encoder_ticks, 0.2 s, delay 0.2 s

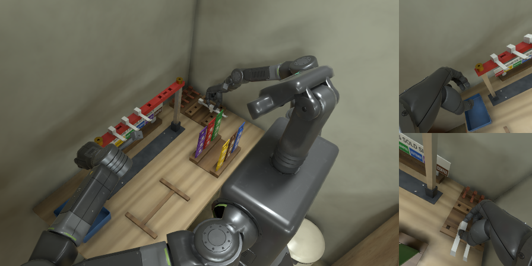R joints 74 73 -109 72 119 -25 -16, 451 -510 107, -10 18 -98, 99 0 -10, 7, tips 15 31 124, 15 62 125, 6 44 65, -10 40 58, -21 40 53. L joints 83 54 -86 127 43 -71 83, 459 146 323, 14 -17 -98, -99 -1 -14, 31, tips 15 -23 125, 24 -70 125, 6 -70 125, -10 -40 66, -22 -39 59. Torso joints 376. Base. Camera -45 472 1127, 32 -59 -74, -80 -59 11
2886,2879,802,2870,3408,1759,1864,7,15,31,124,15,62,125,6,44,65,-10,40,58,-21,40,53,2994,2664,1067,3489,2542,1243,2988,31,15,-23,125,24,-70,125,6,-70,125,-10,-40,66,-22,-39,59,376,0,0,2048

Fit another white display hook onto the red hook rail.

3063,2952,786,3075,3123,1640,2183,0,16,50,118,18,44,118,6,45,63,-10,42,57,-21,41,51,2994,2663,1067,3489,2542,1242,2988,31,15,-24,125,24,-70,125,6,-70,125,-10,-40,66,-21,-39,59,375,0,0,2048
